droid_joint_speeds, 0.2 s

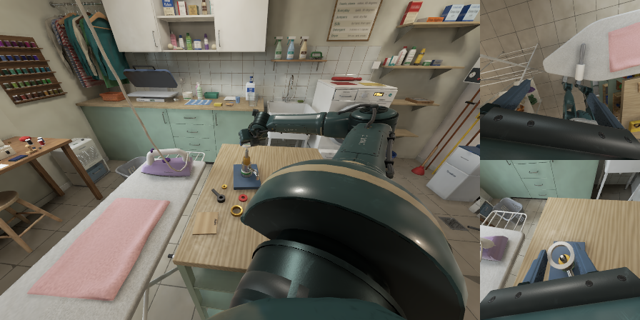R joints 62 104 -73 98 -121 46 54, 406 -676 218, 53 -47 -71, -66 -75 1, 49. L joints -24 137 37 88 132 -94 25, 436 322 427, 0 0 -100, 0 -100 0, 110. Torso joints 478. Base. Head -58 33. Camera 76 -75 565, 44 -71 -55, -85 -53 0

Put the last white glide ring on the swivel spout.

[-0.13, -0.08, -0.24, -0.05, -0.30, -0.29, 0.35, 0.62, 0.00, 0.00, 0.00, 0.00, 0.00, 0.00, 0.00, 0.00, 0.000, 0.000, 0.000, 0.00, 0.00, 0.00]
